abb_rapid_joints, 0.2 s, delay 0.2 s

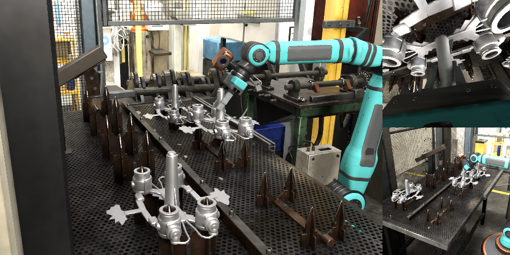R joints -36 -16 106 1 54 -2, 517 330 1081, 46 35 -82, -60 80 0, 30. Camera 33 1710 1480, 37 -87 -31, -92 -40 1
MoveAbsJ [-35.6,-15.7,106.2,1.0,54.2,-1.8], vmax, fine, tool0;
g_MoveTo 29.8;

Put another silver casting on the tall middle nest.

MoveAbsJ [-35.5,-15.7,105.6,1.0,54.6,-1.9], vmax, fine, tool0;
g_MoveTo 0.2;
